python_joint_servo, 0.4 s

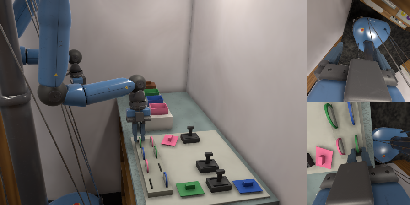R joints -3 -17 111 -15 -98 105, 314 -261 44, -6 -26 -96, -97 24 0, 20. L joints -4 -45 130 0 -85 4, 165 209 64, 0 0 -100, 0 -100 0, 94. Torso joints 830. Base. Camera -62 -1143 617, 41 82 -40, 90 -44 2
right.servo_j([-0.045, -0.297, 1.931, -0.258, -1.709, 1.836])
right.gripper.move(0.020)
left.servo_j([-0.072, -0.780, 2.270, 0.000, -1.488, 0.073])
left.gripper.move(0.094)
torso.move(0.830)
base.move(0.000, 0.000, 0.000)

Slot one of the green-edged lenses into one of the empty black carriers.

right.servo_j([-0.045, -0.297, 1.938, -0.258, -1.714, 1.834])
right.gripper.move(0.000)
